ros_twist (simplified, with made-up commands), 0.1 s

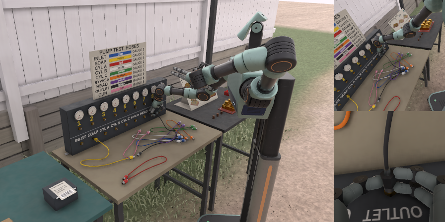R 569 -546 52, 19 -21 -96, 72 69 0, 12, tips 0 -16 128, 12 13 130, -12 13 129. L 350 102 553, 4 -94 -34, -91 11 -40, 126, tips 0 102 126, 12 -103 129, -12 -103 129. Base. Camera 455 1407 981, 1 -91 -42, -100 -2 3

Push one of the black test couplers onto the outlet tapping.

right_twist: {linear: {x: -0.010, y: 0.009, z: -0.001}, angular: {x: 0.00, y: 0.00, z: 0.00}}
right_gripper: {position: 0.000}
right_thumb: {thumb_x: 0.000, thumb_y: 0.000, thumb_z: 0.000}
right_index: {index_x: 0.000, index_y: 0.000, index_z: 0.000}
right_middle: {middle_x: 0.000, middle_y: 0.000, middle_z: 0.000}
left_twist: {linear: {x: 0.000, y: 0.000, z: 0.000}, angular: {x: 0.00, y: 0.00, z: 0.00}}
left_gripper: {position: 0.126}
left_thumb: {thumb_x: 0.000, thumb_y: 0.000, thumb_z: 0.000}
left_index: {index_x: 0.000, index_y: 0.000, index_z: 0.000}
left_middle: {middle_x: 0.000, middle_y: 0.000, middle_z: 0.000}
cmd_vel: {linear: {x: 0.000, y: 0.000}, angular: {z: 0.00}}
